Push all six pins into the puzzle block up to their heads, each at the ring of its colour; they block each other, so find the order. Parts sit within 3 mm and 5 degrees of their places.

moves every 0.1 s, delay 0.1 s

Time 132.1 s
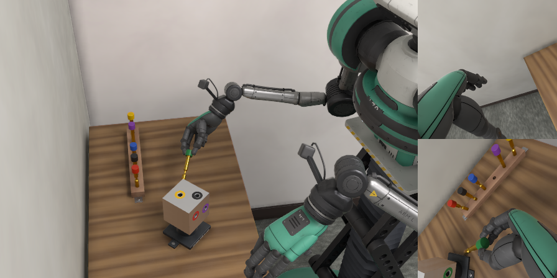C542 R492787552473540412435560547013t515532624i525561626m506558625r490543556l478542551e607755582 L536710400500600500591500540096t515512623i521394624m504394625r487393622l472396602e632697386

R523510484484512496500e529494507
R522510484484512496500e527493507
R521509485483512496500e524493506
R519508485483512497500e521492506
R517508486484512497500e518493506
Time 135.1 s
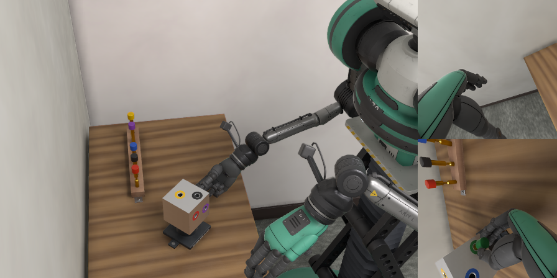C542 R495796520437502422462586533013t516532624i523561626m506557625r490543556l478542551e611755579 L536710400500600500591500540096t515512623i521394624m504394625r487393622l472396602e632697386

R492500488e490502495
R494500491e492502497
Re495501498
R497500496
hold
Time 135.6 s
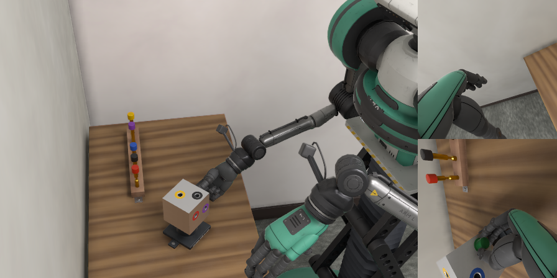C542 R493796518437502422462586533013t516531624i524561626m506557624r490543556l478542551e608756578 L536710400500600500592500540096t515512623i521394624m504394625r487393622l472396602e632697386

hold
R499500498t501514496i498490496m500497499
R500500501t500505499i499496499m500499500
Rt500499500i500501500m500501500
Rt500499500i500501500m500501500
Rt500498500i500502500m500502500
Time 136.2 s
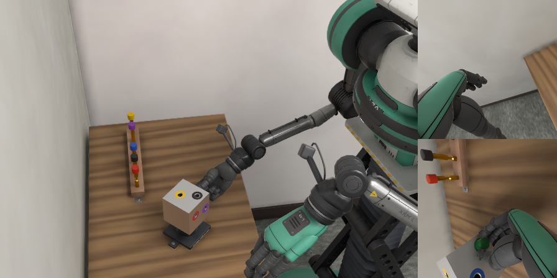C542 R493796518437502422462586533017t515529624i524563626m506558625r490543556l478542551e608756579 L536710399500600500591500540096t515512623i521394624m504394625r487393622l472396602e632697386

Rt500498500i500502500m500503500
Rt500495500i500506500m500508500r500499501l500499501
Rm500508500r501497503
Rt500498500i500503500r500498506l500499504
Rr500499504l501499503
R501500502t500498500i500502500m501504501r500500503l501499506
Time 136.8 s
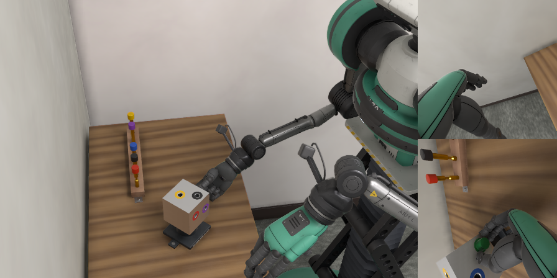C542 R493796518437502422462586533028t515525624i524568626m506567625r490540560l478540553e608756579 L536710399500600500591500540096t515512623i521394624m504394625r487393622l472396602e632697386

R503500504r500500502
R506500509r500500502l501499504
R510500513r500500502l500500502
R509499518502499500500r500500502l500500501
R505497521505497500500r500500502
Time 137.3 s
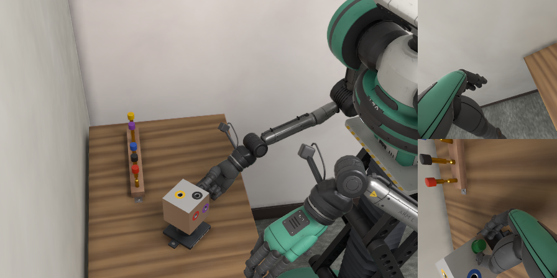C542 R496796522437502422462586533033t515523624i524570626m507571626r490540564l479539559e611754583 L536710399500600500591500540096t515512623i521394624m504394625r487393622l472396602e632697386

R499495523509495500500
R494494525513492500500
R489493527516490499500
R486491528517490499500
R483490528517490500500e470480535
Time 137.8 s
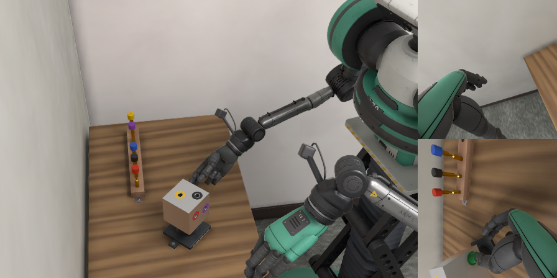C542 R494794534447519417458579545033t515523624i524570626m507571626r490540566l478539559e604748599 L536710399500600500591500540096t515512623i521394624m504394625r487393622l472396602e632697386

R482489529517490500500
R480489530517489500500
R478489530516489499500
R476489531517490499500
R475489531517490500500
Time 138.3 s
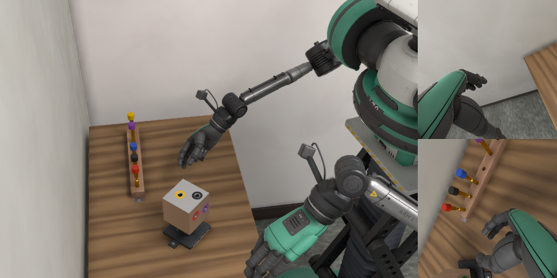C542 R485789549463544418449564557033t515523624i524570626m507571626r490540566l478539559e588736613 L536710399500600500591500540096t515512623i521394624m504394625r487393622l472396602e632697386

R475489530517490500500
R475489530516490500500
R474488531517490500500e473477507
R474489531517489500500e474479504
R473488530517489500500
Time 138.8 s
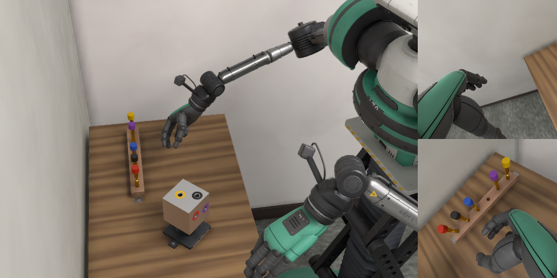C542 R472784565477567429438546564033t515523624i524570626m507571626r490540566l478539559e574724618 L536710399500600500591500540096t515512623i521394624m504394625r487393622l472396602e632697386

R474490529517490499500
R473490528517490499500
R474491527517490500500
R474492526517490500500
R474493526517490500500
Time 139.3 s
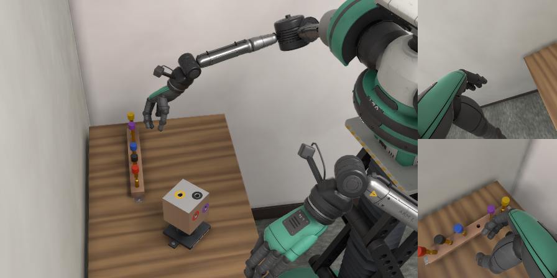C542 R459780580489585448427528562033t515523624i524570626m507571626r490540566l478539559e563720614 L536710399500600500591500540096t515512623i521394624m504394625r487393622l472396602e632697386

R475494525517490500500
R476496524517490500500
R477498522517490500500
R478499521517489501500
R480502519517489501500
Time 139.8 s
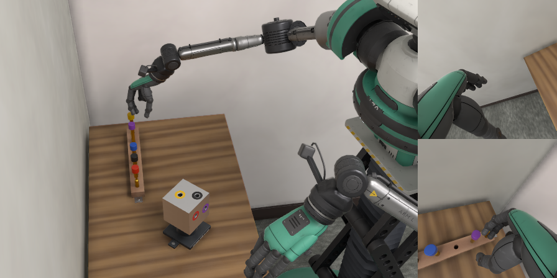C542 R448778594497596474417512554033t515523624i524570626m507571626r490540566l478539559e553719605 L536710399500600500591500540096t515512623i521394624m504394625r487393622l472396602e632697386

R482504517517490501500
R485506514515491500500
R489506511512493500500
R493505508508496500500
hold
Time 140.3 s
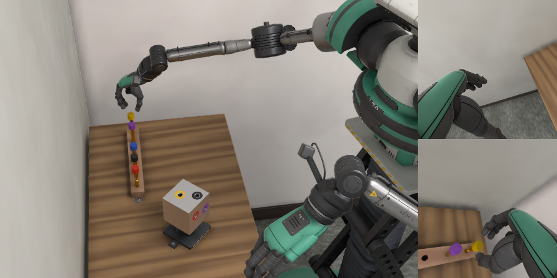C542 R440781602500600498409501541033t515523624i524570626m507571626r490540566l478539559e546718597 L536710399500600500591500540096t515512623i521394624m504394625r487393622l472396602e632697386

hold
hold
hold
R500504500
R501508499
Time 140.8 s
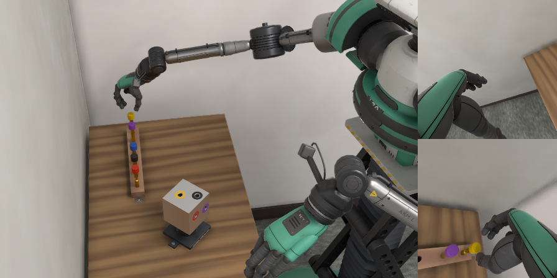C542 R440781603500600500409500541033t515523624i524570626m507571626r490540566l478539559e546718597 L536710399500600500591500540096t515512623i521394624m504394625r487393622l472396602e632697386

R501512499
R501514500t500503500i500496500m500496500
R501513500t500505500i500494500m500494500
R501511500i500494500m500494500
R500508499t500504500i500493499m500494499
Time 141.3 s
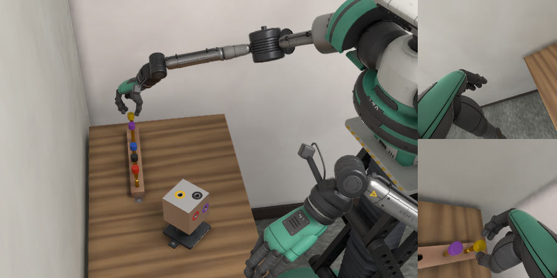C542 R440788603500600500409500541025t515526624i524566626m507566626r490540566l478539559e545720594 L536710399500600500591500540096t515512623i521394624m504394625r487393622l472396602e632697386

R500505500t500504500i500494499m500494499
R500502500t500504500i500494500m500495500
Rt500499500i500501500m500496500
Rt500501500i500499500m499500500
Rt501509498i499496499m499498499r500500499
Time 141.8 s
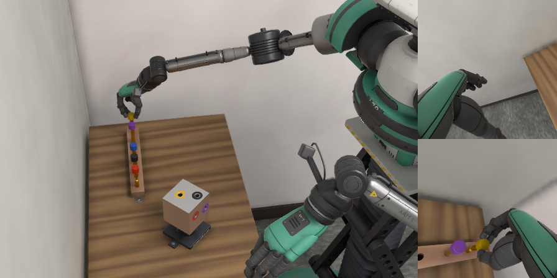C542 R440790603500600500409500541017t515528625i524561626m507559625r490540566l478539559e545720594 L536710399500600500591500540096t515512623i521394624m504394625r487393622l472396602e632697386

Rt502517495i499492497m500495497r500500497l501500497
Ri499493497
Ri498491497m500493497r500500497
Rt501514496r500500497l501500498
Rl501500498
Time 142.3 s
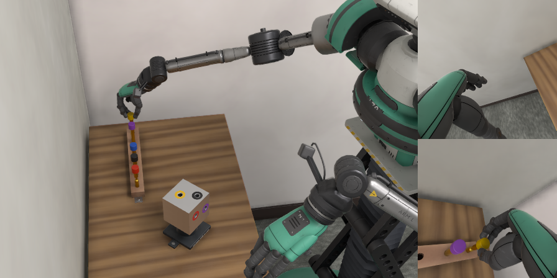C542 R440790603500600500409500541014t515531624i524561625m506559625r490540562l479539556e545720594 L536710399500600500591500540096t515512623i521394624m504394625r487393622l472396602e632697386

R500498500r500500497l500500498
R500495500
R500489500r500501497l500500498
R500484500
R500480500
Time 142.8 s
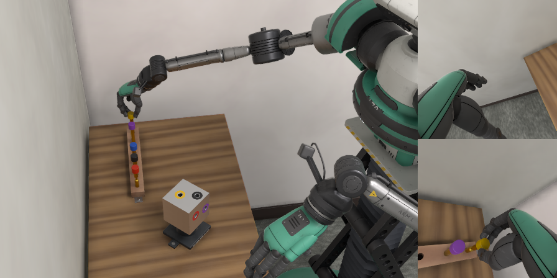C542 R440787603500600500409500541014t515531624i524560625m506559625r490540558l479539553e546719596 L535710399500600500591500540096t515512623i521394624m504394625r487393622l472396602e632697386

R500477500t502515496r500501499l500501499
R505476498500498500500t502517495i498490497m499493497
R513477494500494500500t502519494i498489496m499492497r499501499l500501499
R521478490500489500500i498488496r499501499l500501499e520490533
R526478484500484500500l500501499
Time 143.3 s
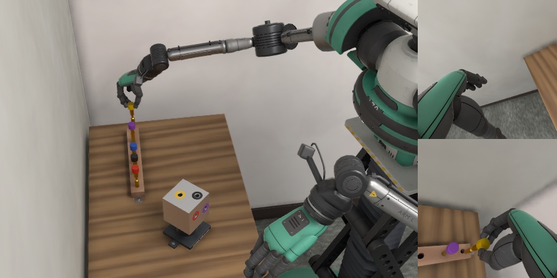C542 R443776601499600500407499536013t515531624i523560626m505559625r490541557l478541552e551716606 L535710399500600500591500540096t515512623i521394624m504394625r487393622l472396602e632697386

R529479476500481500500m500492496r500502499
R528479468500479499500
R526480461499479499500
R524481456499480499500
R523482453499480500500
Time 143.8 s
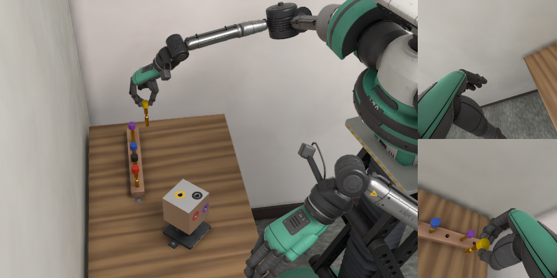C542 R456766586499600500400499504013t514531624i524560626m506558625r490543556l478541551e560709617 L536710400500600500591500540096t515512623i521394624m504394625r487393622l472396602e632697386

R522481450499479500500
R521482448499479500500
R519483447500480499500
R518484447500480499500
R517485446499480500500
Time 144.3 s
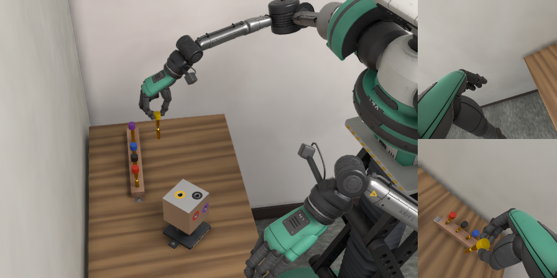C542 R467757561499600500405500469013t514531624i524560626m506558625r490543556l478541551e559709616 L536710400500600500591500540096t515512623i521394624m504394625r487393622l472396602e632697386

R517486446499480500500
R518487445500480500500
R517487446500480500500
R517488446500480500500
R516490448500480500500e483507476
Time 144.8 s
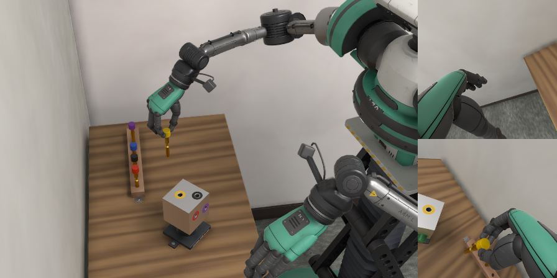C542 R475751533500600500421500438013t514531624i524560626m506558625r490543556l478541551e552715607 L536710399500600500591500540096t515512623i521394624m504394625r487393622l472396602e632697386

R515492450500480500500
R514493454499480500500
R514495457499480500500
R512497464500482500500
R510499470500486500500
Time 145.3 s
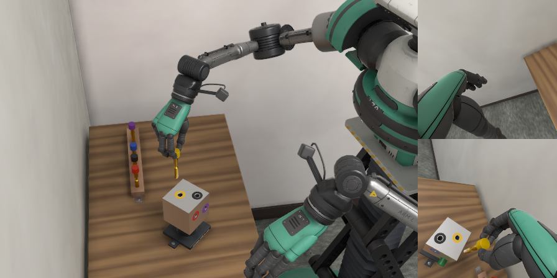C542 R482748509500600500448500415013t514531624i524560626m506558625r490543556l478541551e544718593 L536710399500600500591500540096t515512623i521394624m504394625r487393622l472396602e632697386

R507500480500491500500
hold
R501499499
R500499501499500500500
hold
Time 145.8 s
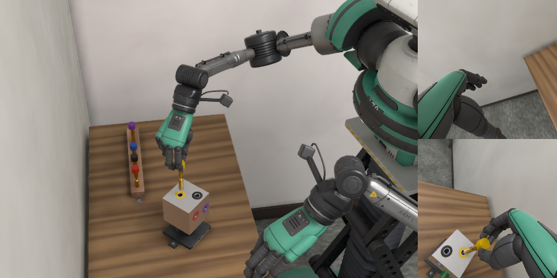C542 R485748503500600500457500410013t514531624i524560626m506558625r490543556l478541551e542719590 L536710399500600500591500540096t515512623i521394624m504394625r487393622l472396602e632697386

hold
R499501500
R498503500
R498506500499500499500
R498507500
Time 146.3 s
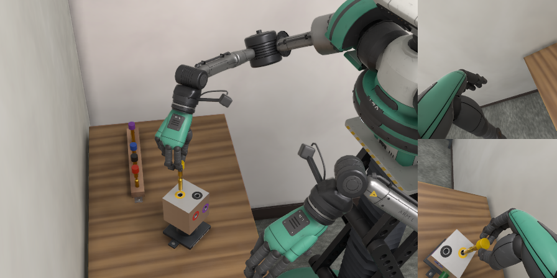C542 R484749503500600499458499409013t514531624i524560626m506558625r490543556l478541551e543719589 L536710399500600500591500540096t515512623i521394624m504394625r487393622l472396602e632697386

R498508500499500499500
R499509500
R500509500
R500509501
R500511500
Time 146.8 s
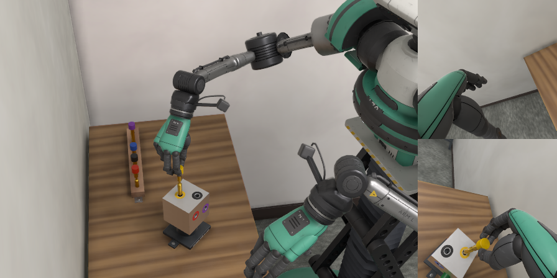C542 R483753503501600498458499409013t514531624i524560626m506558625r490543556l478541551e543721589 L536710399500600500591500540096t515512623i521394624m504394625r487393622l472396602e632697386

R500515500
R500519500
R500522501
R500523500
R500524500
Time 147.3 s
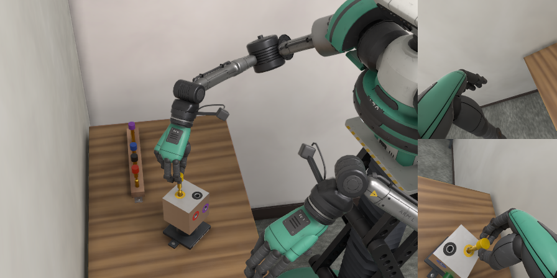C542 R483762503501600498458499409013t514531624i524560626m506558625r490543556l478541551e545724589 L536710399500600500591500540096t515512623i521394624m504394625r487393622l472396602e632697386

R500523500
R500522500t501519494i498488495m500493497
R500519499
R500516500
R500512500
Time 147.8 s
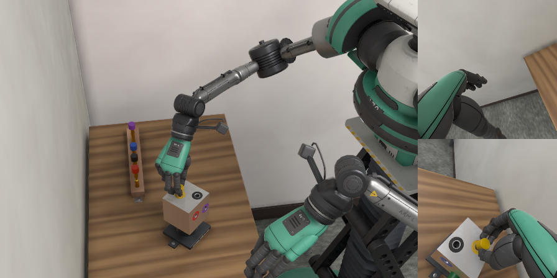C542 R483773503501600499457499409013t513531624i524559625m506558625r490543556l478541551e547727588 L536710399500600500591500540096t515512623i521394624m504394625r487393622l472396602e632697386

R500510500
hold
R500505500
hold
hold
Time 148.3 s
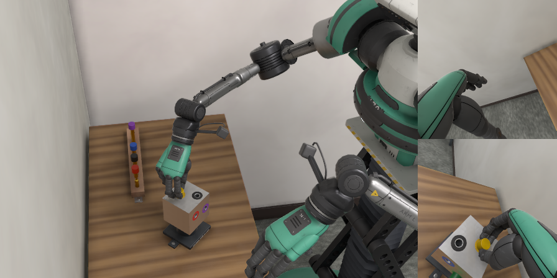C542 R483775503501600498457499410013t513531624i524559625m506558625r490543556l478541551e547727588 L536710400500600500591500540096t515512623i521394624m504394625r487393622l472396602e632697386

R500502500t502510497i499494498m500496498
R500500500t500501500i500500501m500500501
R500500500t500499500i500501500m500501500
Rt500499500i500501500m500502500
Rt500499499i500502499m500502499
Rt500498500i500503500m500503500
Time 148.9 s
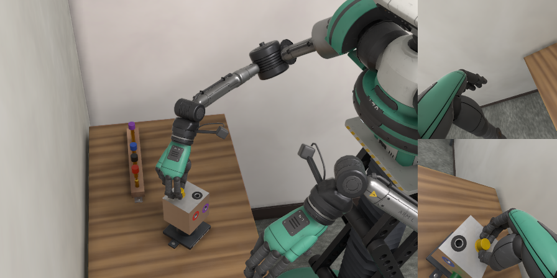C542 R483775503501600499457499409018t513528624i524561625m506561625r490543556l478541551e547727588 L536710399500600500591500540096t515512623i521394624m504394625r487393622l472396602e632697386

R500499500t501495500i500507500m500507500r500498504l500500502
Rt502496500l500499503
Rt502499500r500498507l501498506
R500497500t501498500i500504500m500504500r500500504
R500494500r500500504l500500503
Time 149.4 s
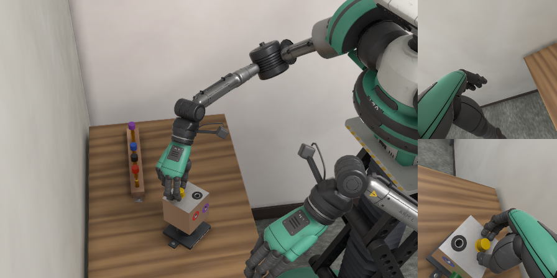C542 R483774503501600498457499409029t514524624i524569625m506568625r490541562l479539557e547727588 L536710399500600500591500540096t515512623i521394624m504394625r487393622l472396602e632697386

R500489500l500500502
R500484500r500500502
R494484507500502500500t501500500
R484491519500504500500r500499501l501500501
R473500531500507500500r500499501
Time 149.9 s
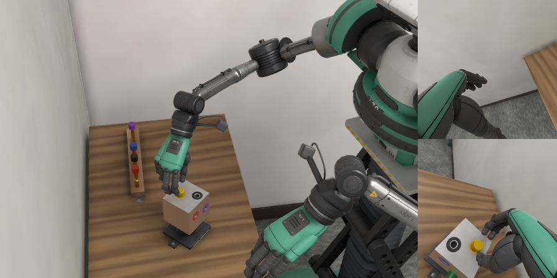C542 R481768506501600498455499411033t515523624i524571625m506570625r490541565l479539559e546725589 L536710399500600500591500540096t515512623i521394624m504394625r487393622l472396602e632697386

R466507538500510500500
R463512542501512501500
R463515542501513501500
R463516542501513501500
R463517541501513500500
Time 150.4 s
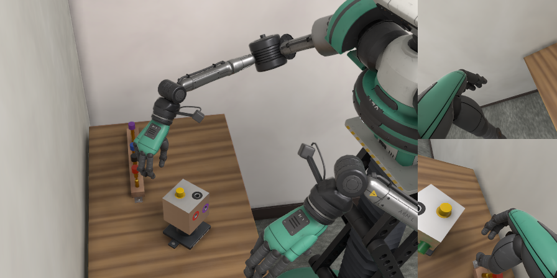C542 R463774526500600499438499421033t515523624i524571625m506570625r490540566l479539559e546724592 L536710399500600500591500540096t515512623i521394624m504394625r487393622l472396602e632697386

R465516539501512501500
R469515534501510501500
R477511525500506501500
R489505512
R497501503
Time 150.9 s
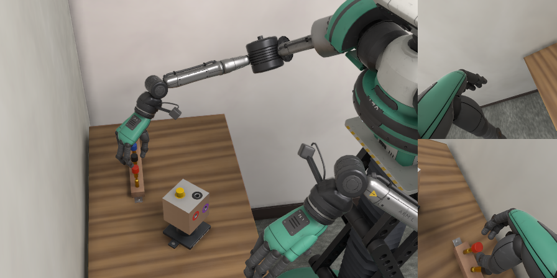C542 R450781541500600499428500431033t515523624i524571625m506570625r490540566l479539559e544723587 L535710399500600500591500540096t515512623i521394624m504394625r487393622l472396602e632697386

hold
hold
hold
hold
R499504500
R498509499
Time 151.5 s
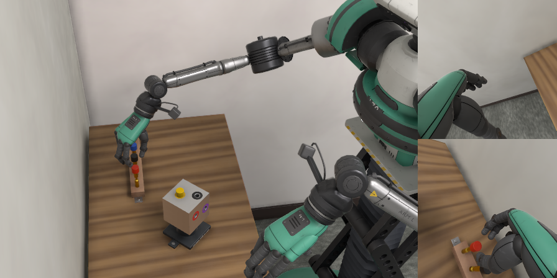C542 R450781541499600500428499431033t515523624i524571625m506570625r490540566l479539559e544723587 L536710399500600500591500540096t515512623i521394624m504394625r487393622l472396602e632697386

R498513499
R498514499t500502500i500498500m501499500
R499514500t500504500i500496500m501496500
R499513500i500496500
R500510500t500504500i500495500m500496500
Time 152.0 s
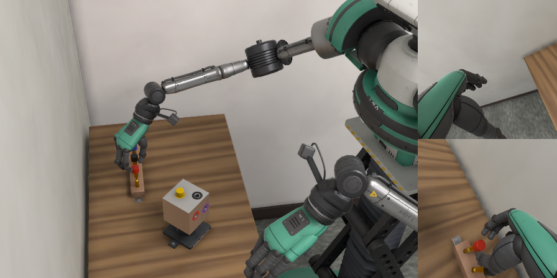C542 R449788541500600499428499431028t515526624i524568625m507568625r490540566l479539559e543724583 L536710399500600500591500540096t515512623i521394624m504394625r487393622l472396602e632697386

R500506500i500496500m500496500
Rt500503500i500495500
Rt500503500i500495500m500496500
Rt500503500i500495500m500496500
Rt500499500i499500500m500496501
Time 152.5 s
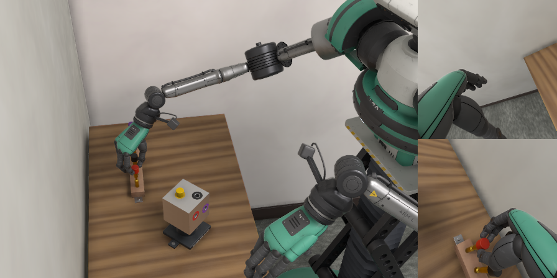C542 R449790541499600500428499431018t515529624i524562626m507562625r490540566l479539559e543725582 L536710399500600500591500540096t515512623i521394624m504394625r487393622l472396602e632697386

Rm500496501
Rm500498500
Rt500509498i500495499m499498498
Rt501514496i499492498m499497497r500500497l500500497
Rt501511497i499494498m500497498
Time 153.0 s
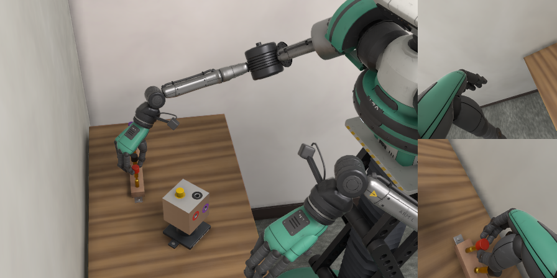C542 R449790541499600500428499431015t515530624i524561625m506559625r490540566l479539559e543725582 L536710399500600500591500540096t515512623i521394624m504394625r487393622l472396602e632697386

R500498500t501512497i499492498m500496498r500500497
R500494500t501513496m500495498r500500497l501501498
R500489500l501501498e499495507
R500484501t501513497i498492497r500500497l500501498
R501480501i498491497r500500497l500500498
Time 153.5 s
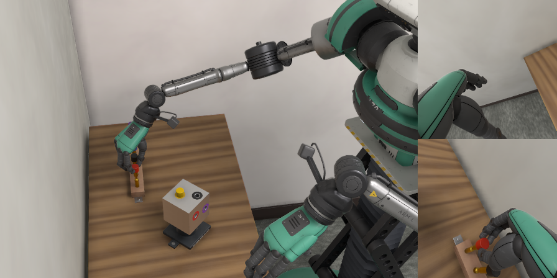C542 R449787541499600500428499431014t515531624i524561626m506558624r490540561l479540555e543723584 L536710399500600500591500540096t515512623i521394624m504394625r487393622l472396602e632697386

R501478500t502515496l500500498
R504476497502500501500t502517495i498490497m500494498r500501498l500501498
R510475492505499503500t503519494i498489496m500493497l500501498
R518475486508497506500i498488496r500501499
R525475480511496509500r499501499
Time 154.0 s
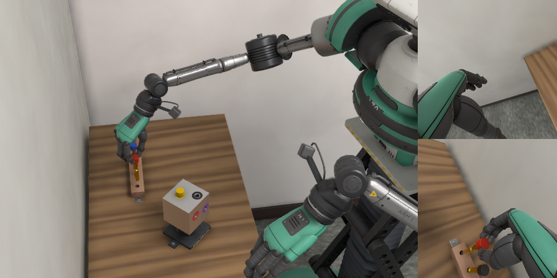C542 R451776539496600504428500430013t515531624i524561626m507558625r490541557l478541552e545721592 L535710399500600500591500540096t515512623i521394624m504394625r487393622l472396602e632697386

R531475475513496511500
R535475472514495512500
R537476469515495512500m499493497r500502499
R539477467515495512500
R542479465514495511500
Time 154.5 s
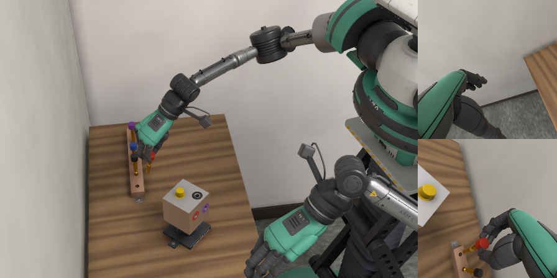C542 R467763526476593527434504425013t515531624i524561626m506558625r490543556l478541551e547720596 L536710399500600500591500540096t515512623i521394624m504394625r487393622l472396602e632697386

R543481464514495511500
R544483463515495512500
R545486462515495512500
R546491461515495512500e491509466
R545495461515495511500e492509460
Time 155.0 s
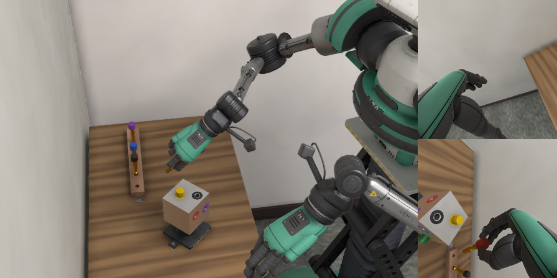C542 R488755509455577545439511421013t515531624i525561626m506558625r490543556l478541551e544724585 L536710399500600500591500540096t515512623i521394624m504394625r487393622l472396602e632697386

R545500461515495511500i497487495e494510456
R544505462514496512500
R542511463514496512500
R539515464515495512500
R534521467515495512500
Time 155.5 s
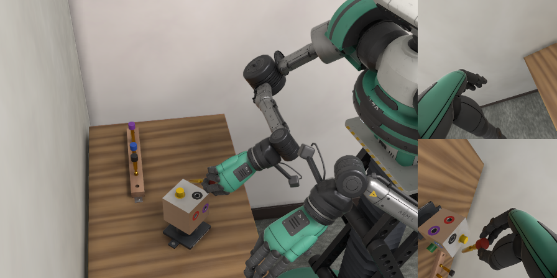C542 R509756489437552558442519420013t515531624i524560626m506558625r490543556l478541551e544730562 L536710399500600500591500540096t515512623i521394624m504394625r487393622l472396602e632697386

R530527470515495512500
R523533475514495511500
R517539479514495511500e516508467
R510544485514495511500e517508472
R504545490514495512500e518508475
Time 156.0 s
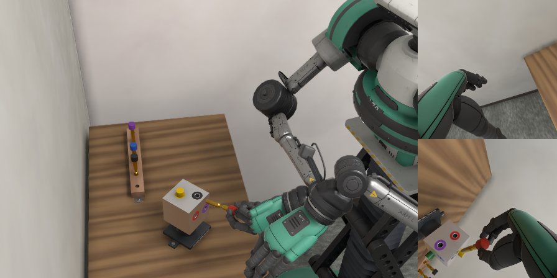C542 R521771476425522562444528422013t515531624i524560626m506558625r490543556l478541551e551735543 L536710399500600500591500540096t515512623i521394624m504394625r487393622l472396602e632697386

R499541495513495510500
R496535497510496508500
R496524499506497505500e515509493
R498512500
hold
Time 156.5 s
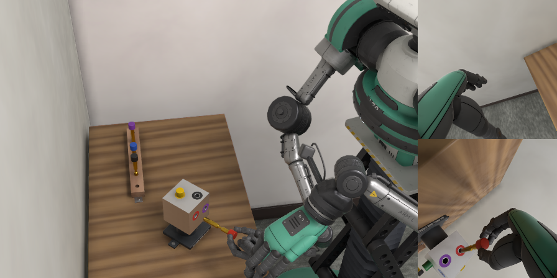C542 R520788474419500559445534424013t515531624i524560626m506558625r490543556l478541551e559739536 L536710399500600500591500540096t515512623i521394624m504394625r487393622l472396602e632697386

Rm500495498
hold
hold
R498499501501500501500
R496499502501499502500
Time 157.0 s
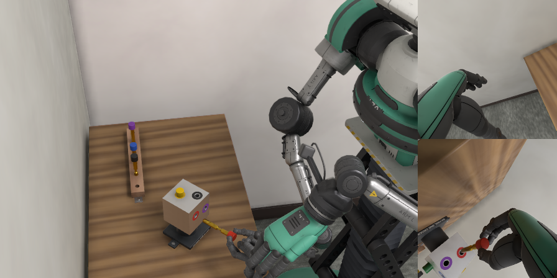C542 R520788474419500558445534424013t515531624i524560626m506558625r490543556l478541551e559739536 L536710399500600500591500540096t515512623i521394624m504394625r487393622l472396602e632697386

R494500504502498502500
R493500505
R492500506501499502500
R491499506
R491499506
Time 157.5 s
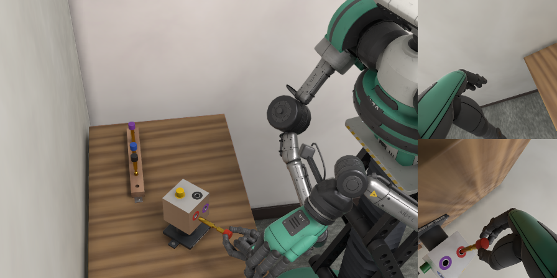C542 R516788476418496557446534423013t515531624i524560626m506558625r490543556l478541551e557738539 L536710399500600500591500540096t515512623i521394624m504394625r487393622l472396602e632697386

R491499506
R490500508
R488499509
R484499512
R481500514
